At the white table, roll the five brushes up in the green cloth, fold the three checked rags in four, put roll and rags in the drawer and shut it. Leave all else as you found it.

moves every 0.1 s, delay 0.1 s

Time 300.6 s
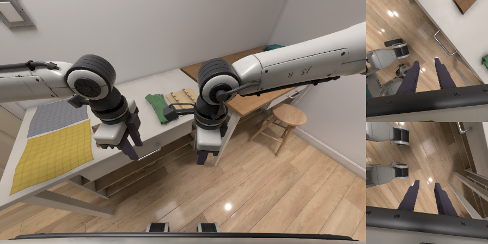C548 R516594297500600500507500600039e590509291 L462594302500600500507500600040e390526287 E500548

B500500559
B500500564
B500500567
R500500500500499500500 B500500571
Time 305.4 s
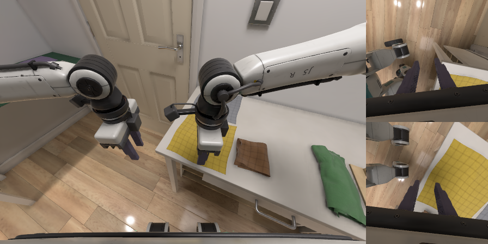C548 R516594297500600500507500600039e587509292 L463594302500600500508500600040e387526279 E500548

B541497430
R500500500 B538498436
B534498442
B529498449
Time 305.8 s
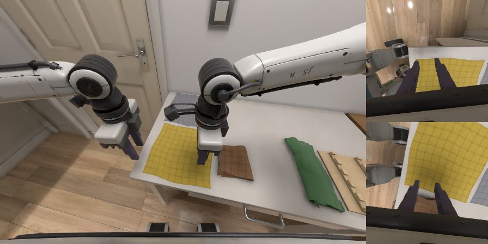C548 R516594297500600500507500600039e589509292 L463594302500600500508500600040e389526285 E500548

B525499457
B520500466
B515500476
B509500485
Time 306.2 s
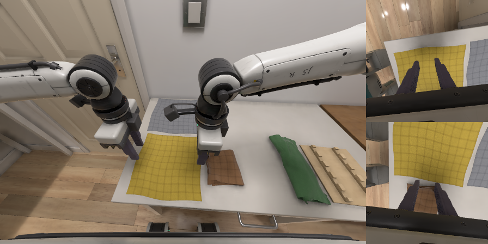C548 R516594297500600500507500600039e588509292 L463594302500600500508500600040e389526283 E500548

R499500500 L499499499500499500500
hold
hold
hold
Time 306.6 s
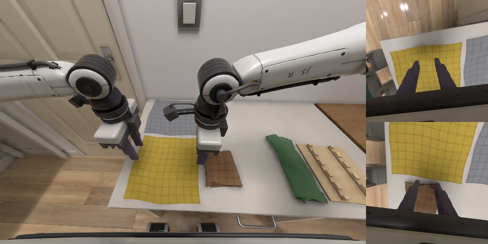C548 R516594298500600500507500600039e589509293 L462594302500600500507500600040e389526285 E500548

R500500500
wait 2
R500501500 L500501500
R499503500 L499503500
R497508500 L498508500
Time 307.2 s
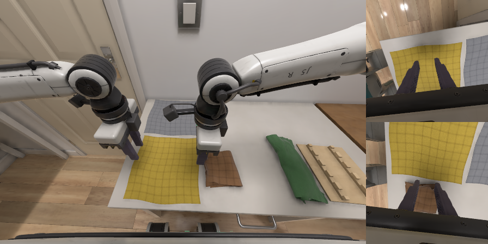C548 R516594298500600500507500600039e589509293 L462594302500600500507500600040e389526285 E500548

R495514500500499500500 L496514499
R494520500 L495520499500499500500
R493523501500499500500 L494523499
R493523501 L495523499
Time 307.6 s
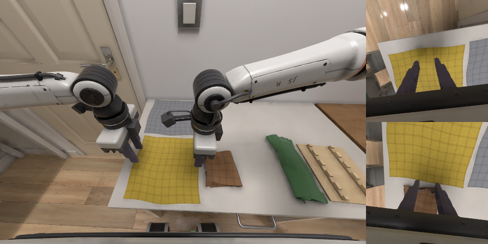C548 R514600298500600500506500600039e586512295 L461600302500600500506500600040e388529284 E500548

R494521500501499500500 L496522499500499500500
R497518500 L497518499
R499514500 L498514500
R500510500 L499511500
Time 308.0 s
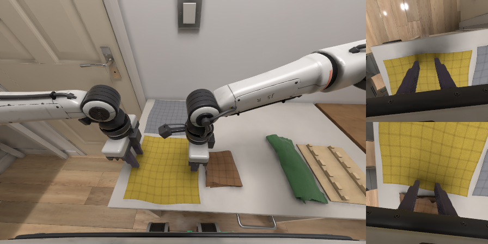C548 R511609298501600500505500600039e582517297 L459609302500600500505500600040e387534283 E500548

R500508500 L500508500
R499505500 L501505500
hold
R500500500 L500501500
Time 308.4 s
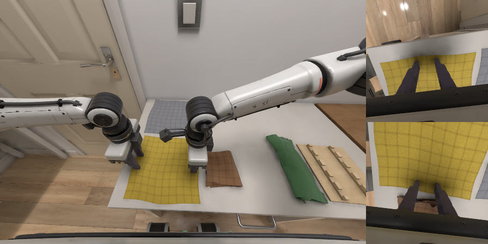C548 R511613298500600500505500600039e581519298 L459613302500600500505500600040e387536283 E500548

hold
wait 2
R500501500
L500501500
R500502500 L500502500
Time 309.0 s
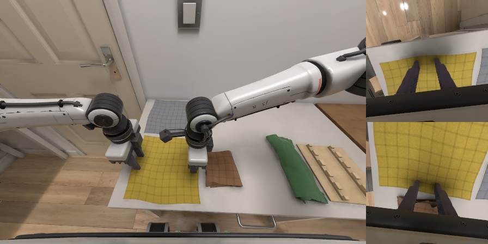C548 R511613298500600500505499600039e581519298 L459614302500600500505500600040e387536283 E500548

hold
R500502500 L500502500
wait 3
R500502500500500500492 L500502500500500500492
R500503500
hold
hold
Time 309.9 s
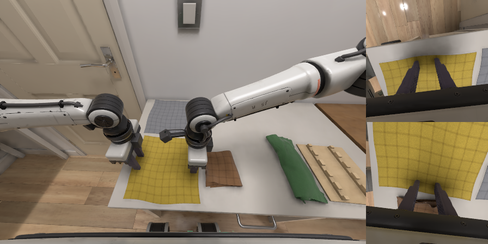C548 R511614298500600500505500600032e581520298 L459614302500600500505500600032e387536283 E500548

R500502501500500500492 L500502500500500500492
hold
R500503500500500500492 L500503500500500500492
hold
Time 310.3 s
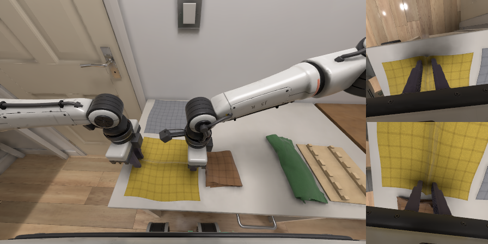C548 R511614298500600500505500600016e581520298 L459614302500600500505500600017e387536283 E500548

R501503500500500500493 L500502500500500500493
hold
R501503500500500500497 L500502500500500500497
hold
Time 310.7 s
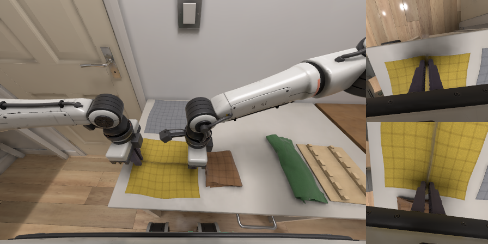C548 R511614298500600500505500600003e581520298 L459614302500600500505500600003e387536284 E500548

R500503500500500500497 L499503500500500500497
hold
L500502500
hold
hold
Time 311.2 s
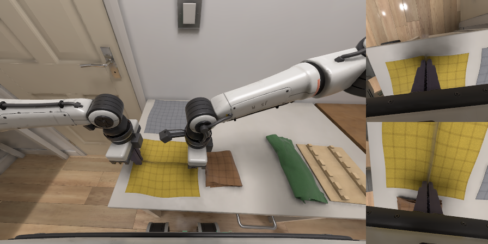C548 R511614298500600501505499600002e581520298 L459614302500600501505499600003e387536283 E500548

hold
hold
L499503500
hold
hold
L500502500
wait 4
R501502500 L499501499
R500498500 L499498499
R500494500 L500493499
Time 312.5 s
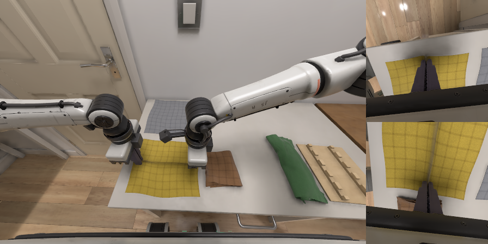C548 R511614298500600501505499600002e581519298 L459614301500600500505500600003e387536283 E500548

R500488499499500500500 L500487499
R500483498 L499483499
R500480498 L499480498499500500500
R499479498 L499479498
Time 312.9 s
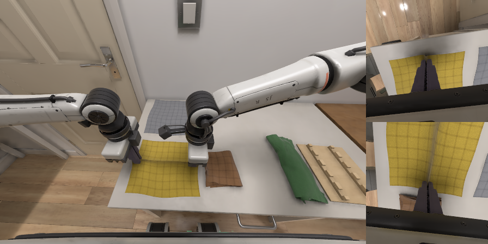C548 R511609297500600500505500600002e582517297 L459609301500600501505499600003e386534283 E500548

R499478498 L499478498
R499478498 L499479497
R499480497499500500500 L499480496
R498481495 L498481495499500500500
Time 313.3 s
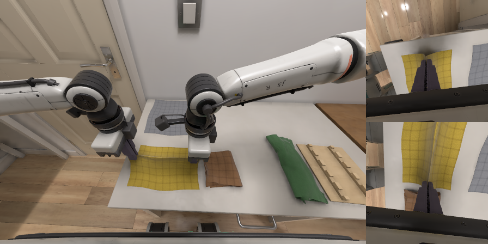C548 R511599297500600500505500600002e583512296 L458599300500600500505500600003e385530282 E500548

R498482493498500500500 L497482492498500500500
R497484490497500500500 L496484490497500500500
R496486489497500500500 L495486488497500501500
R495487488497500500500 L495487487497500501500
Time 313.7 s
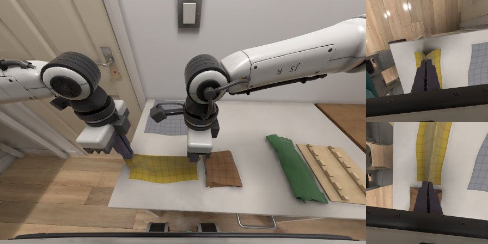C548 R509590293500600497505503600002e583509294 L457590296500600497505503600003e384526280 E500548

R495487487497500500500 L495487486497500500500e497492494
R495487487497500500500 L495487486497500500500e495492493
R496488487497500500500 L495488487497500500500e498495495
R496489489497500500500 L496489488497500500500e498497496
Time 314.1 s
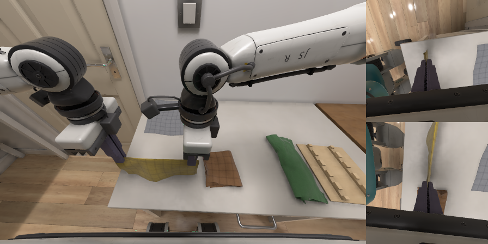C548 R507585288499600493505507600002e582507294 L455585291500600493505507600003e382524277 E500548

R497492492497500500500 L497492491497500500500e498495496
R498494494 L498495493e499498498
R499497497499500500500 L499497496e500499499
L499498498499500500500
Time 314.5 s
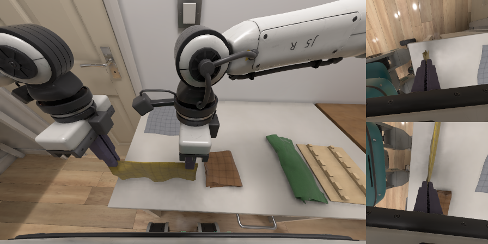C548 R506581284499599490505510599002e581505294 L454581287500599490505510599003e381523276 E500548

hold
R500500500
hold
hold
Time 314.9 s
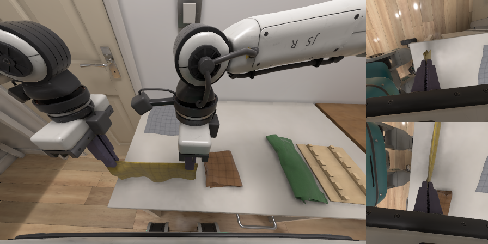C548 R506581284499599489505511599002e581505294 L453581286500599489505511599003e381522275 E500548

hold
hold
hold
hold
